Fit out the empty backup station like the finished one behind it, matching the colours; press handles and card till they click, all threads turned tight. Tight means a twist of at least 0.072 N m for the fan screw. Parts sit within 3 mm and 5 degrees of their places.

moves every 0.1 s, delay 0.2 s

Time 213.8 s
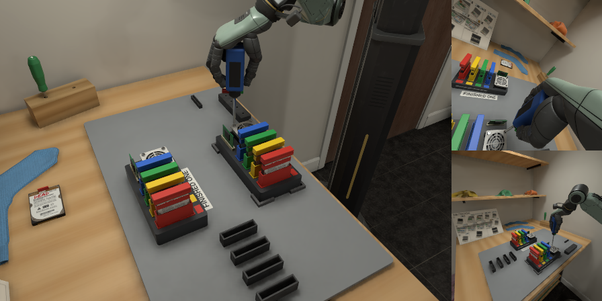C540 R505607442499600497400499505035t518527648i529581650m506581650r486552568e571590515

hold
hold
hold
hold
hold
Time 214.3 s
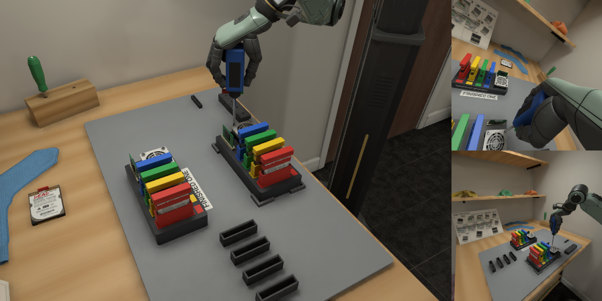C540 R505608442499600498400500505035t519527648i529582650m506581650r486552568e570590515

hold
hold
hold
hold
hold
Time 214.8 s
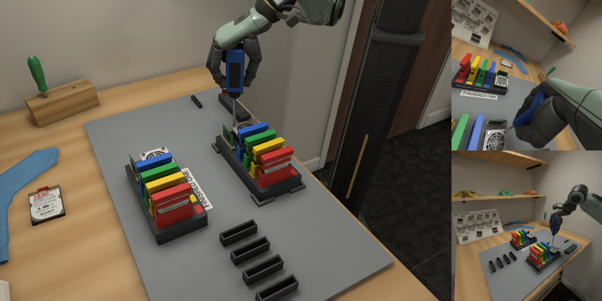C540 R505608442499600498400500505035t519527648i529582650m506581650r486552568e571590515

hold
hold
hold
hold
hold
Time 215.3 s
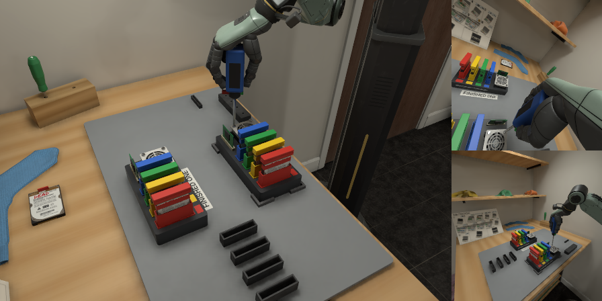C540 R505608442499600498400500505035t519527648i529582650m506581650r486552568e571590515

hold
hold
hold
Rt511546482i498478493m500473489
hold
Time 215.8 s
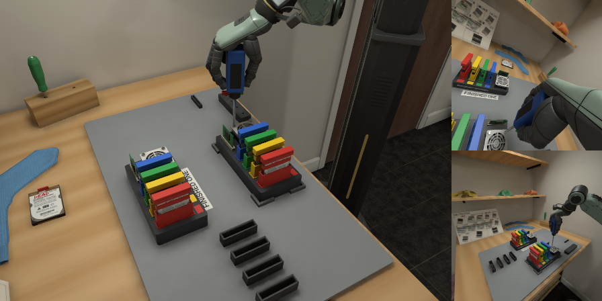C540 R505608442499600497400499503035t514528648i530580649m507583650r486552568e571590515

Rt513546482
hold
Rt514546481
R500506501501500499500
R500504501501496499500
R500501501501491499500
R500499501500488499500t513547481i497477492
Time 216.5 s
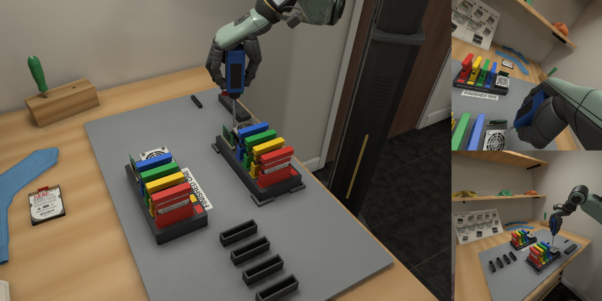C540 R505608442499600497400499502035t515528648i531580650m509583650r486552568e571590516

R501497500500487500500
R501496500500489500500
R501495500499491500500
R501496500499492500500
R500498500500493500500
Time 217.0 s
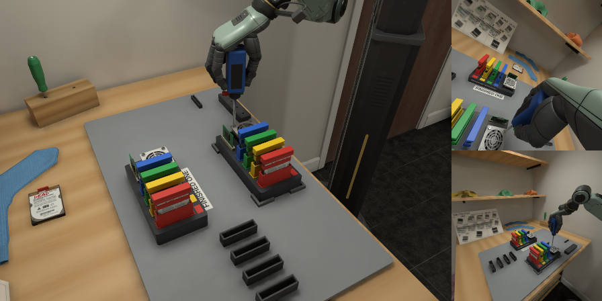C540 R505608442500600498402500481035t523527649i531582650m508580650r486552568e574589519

hold
Rt503548481m499477490
hold
hold
R501493499t502548481
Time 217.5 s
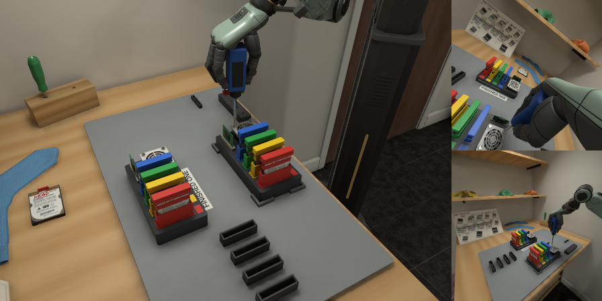C540 R505607442500600498404499471035t525527649i531582650m508579650r486552568e575589520

R502487497500503500500
R506488487500511499500
R511492477500519499500
R513497475500521500500
R511504481500517500500t501548481
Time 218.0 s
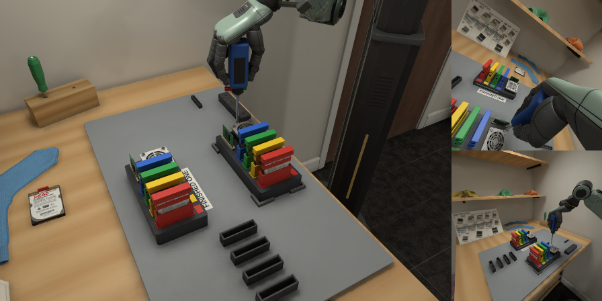C540 R507603438500600498402500483035t524527649i531582650m508580650r486552568e572589516

R507508489500510500500
R503504496500504500500
R500500500
R500499500500500499500
hold
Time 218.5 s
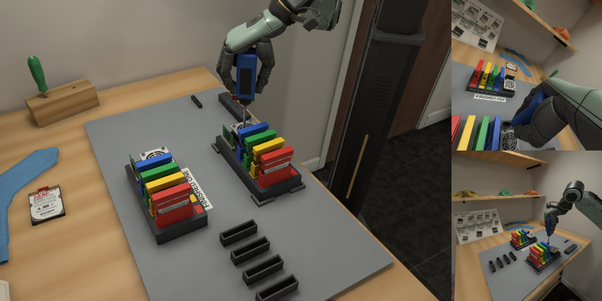C540 R511605431499600498400499505035t523527649i531582650m508580650r486552568e567590506

hold
R500501502t501547481
R500504504
R500506503
R500506501
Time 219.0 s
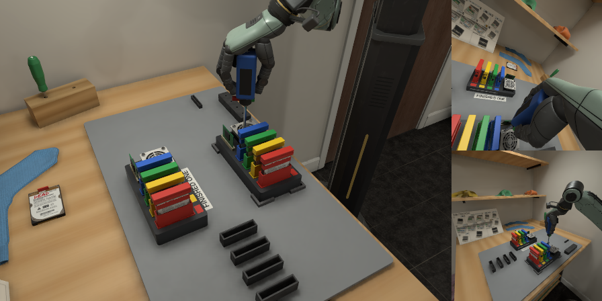C540 R511605431500600498400500504035t523527649i531581650m508580650r486552568e567590506

R500508500
R500509500
R501510500501500499500
hold
R500510500
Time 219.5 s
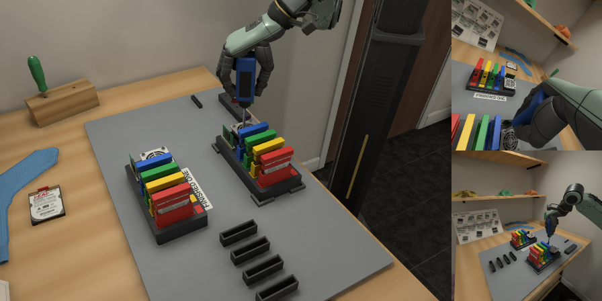C540 R511607432499600497400499505035t522527648i531581650m508580650r486552568e567590508

hold
hold
hold
hold
hold
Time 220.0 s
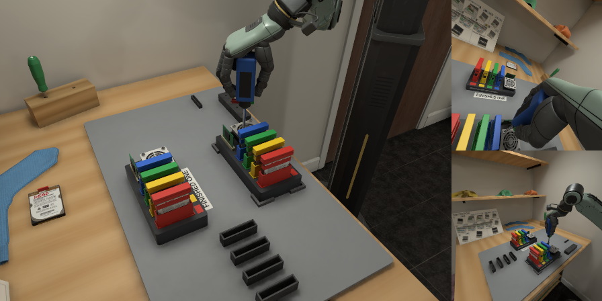C540 R511607432499600497400499505035t522527648i531581650m508580650r486552568e567590508

hold
hold
hold
hold
hold
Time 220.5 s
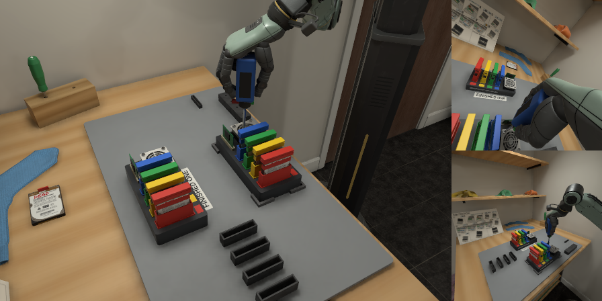C540 R511608432499600497400499505035t522527648i531581650m508580650r486552568e567590508

hold
hold
hold
hold
hold
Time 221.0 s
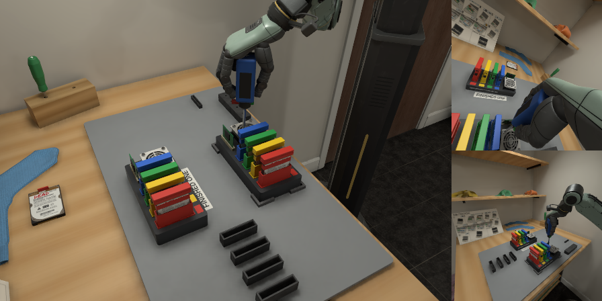C540 R511608432499600498400499505035t522527648i531581650m508580650r486552568e567590508

hold
hold
hold
hold
Rt505547481m498475489
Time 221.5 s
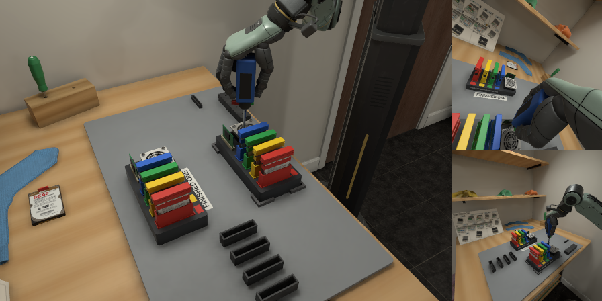C540 R511608432499600498400499504035t520527648i531581650m509581650r486552568e567590508

hold
hold
Rt510547481
hold
hold
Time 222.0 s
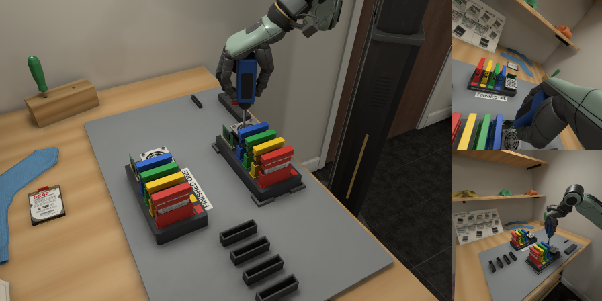C540 R511608431499600497400499503035t515527648i531580650m508583650r486552568e568590509

R500504503502494499500t513547482m499472488
R500501502502487499500
R500499501501485499500t512547481m498473488
R500497500500485499500
R500496500500487499500
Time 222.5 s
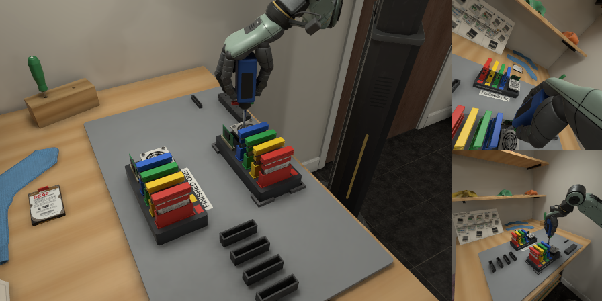C540 R511608432499600498401499489035t521527648i531581650m510581650r486552568e568590511

R500495499500490500500
R501497500500492500500m499477489
R500498500499493500500
hold
R500499500500499500500
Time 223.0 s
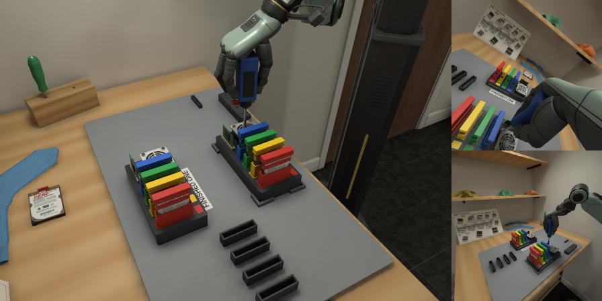C540 R511607431500600498406500467035t524526649i530582650m507579650r486552568e571590515

hold
Rt503548481
hold
R501495501
R502492502500502500500
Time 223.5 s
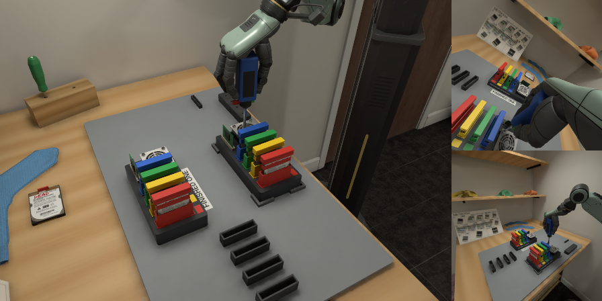C540 R511607431500600498406500466035t524526649i530582650m506579650r486552568e571590515

R510489506500510500500
R518489510500518500500t502548481
R522493511500521500500
R521499511500521499500
R515504508500515499500
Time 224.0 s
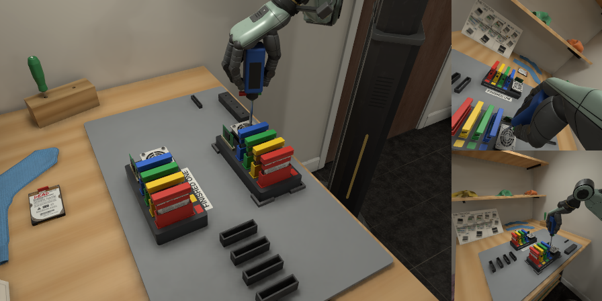C540 R516603434499600498401499484035t523526649i530581650m506579650r486552568e570590515

R509506505501509500500
R504504503
R501501501500501499500
hold
Rt501548481
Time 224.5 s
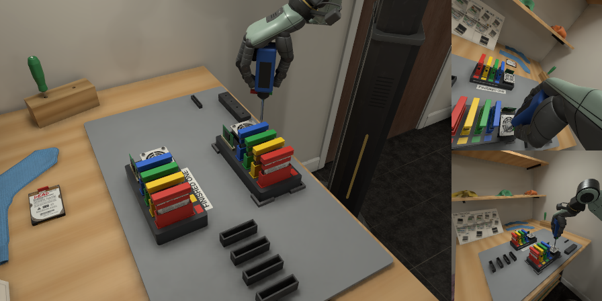C540 R522605438499600498400499504035t523526649i530581650m506579650r486552568e569590515

hold
R500502500
R500504500501500500500
R500506500
R500507500
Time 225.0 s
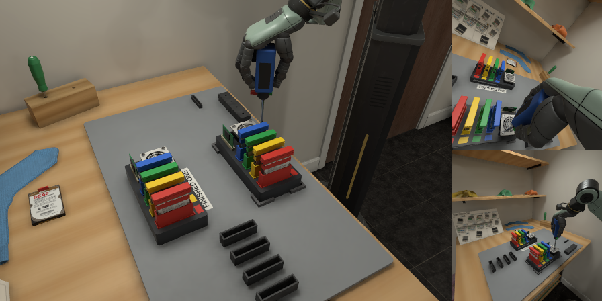C540 R522606438500600498400500504035t522527649i530581650m506580650r486552568e569590515

R501508500
R501509501500500500500
R500510501
hold
R500510500
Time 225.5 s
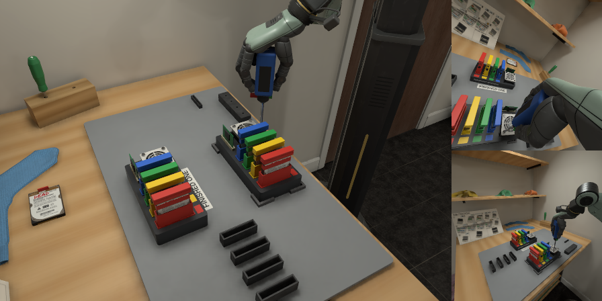C540 R522607437499600498400499504035t522527648i530581650m506580650r486552568e569589516

hold
hold
hold
hold
hold
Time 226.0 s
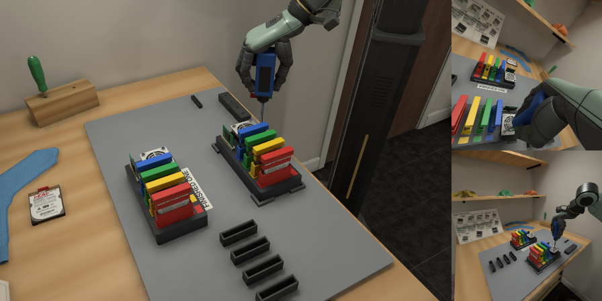C540 R522607437499600498400499504035t522527648i530581650m506580650r486552568e569590516

hold
hold
hold
hold
hold
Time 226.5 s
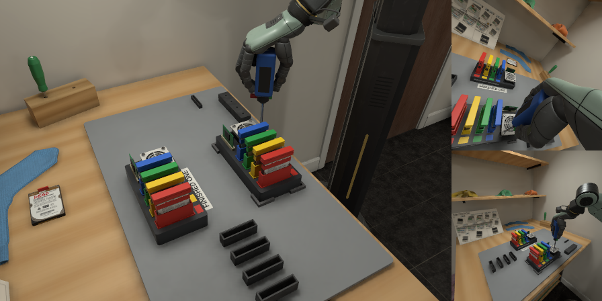C540 R522608437499600498400499504035t522527648i530581650m506580650r486552568e569590516

hold
hold
hold
hold
hold
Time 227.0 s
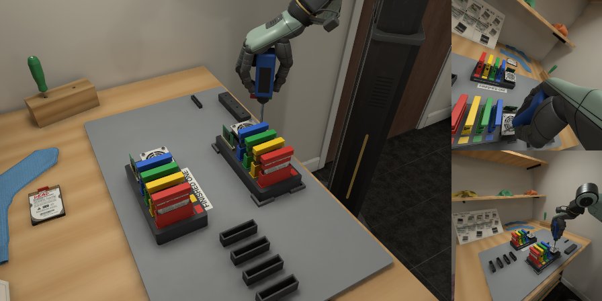C540 R522608437499600498400499504035t522527648i530581650m506580650r486552568e569590517

hold
hold
hold
Rt506547481
hold
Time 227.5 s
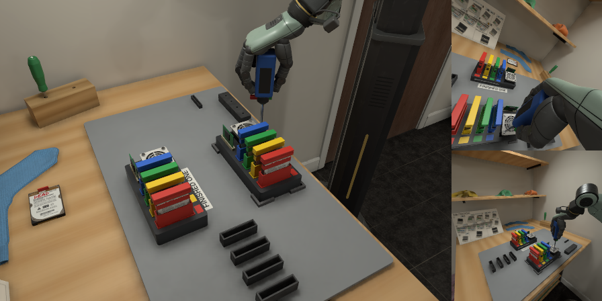C540 R522608437499600498400499504035t518527648i530581650m507581650r486552568e569590517

Rt511547481m500473488
hold
hold
Rt513547481m497472488
hold
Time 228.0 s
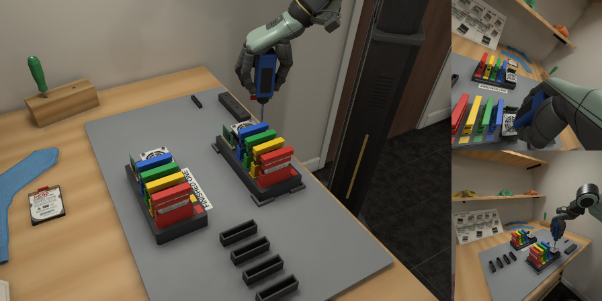C540 R522608437499600497400499503035t516527648i531580650m510583650r486552568e569589517

hold
Rt514547481
hold
Rt515547481
R500504502501497499500
R500502501501490499500t516547481
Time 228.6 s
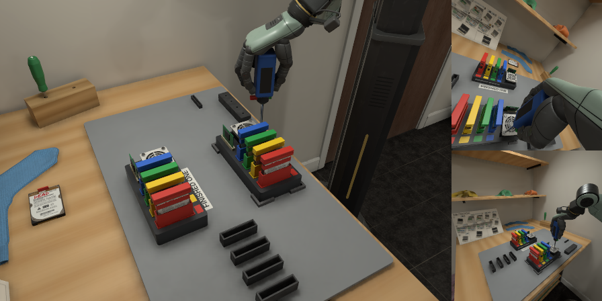C540 R522608437499600497400499502035t516527648i531580650m508583650r486552568e569589518

R500499501501486500500
R500497500501485500500
R500496500500487500500
R500495499500491500500m500477489
R501495499500492500500
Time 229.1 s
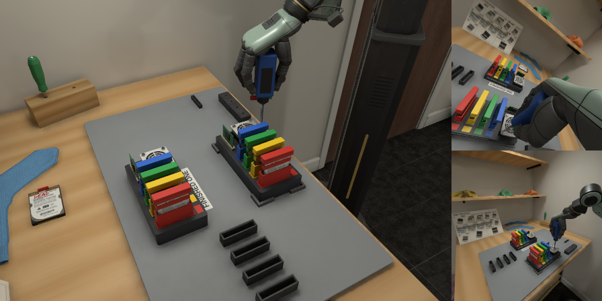C540 R522608437500600499403500477035t526526649i530581650m507579650r486552568e572589524

R501495499499493500500
R500499501499495500500t501548481m499479490
hold
R500499500
hold
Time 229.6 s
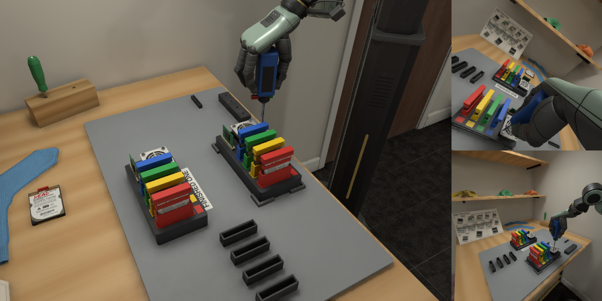C540 R522607437500600498406499467034t529526649i530582650m507578649r486552568e573588526

Rt500548481
R500497501
R500493502500501500500
R496490508500508500500
R492489516500516499500t499548481
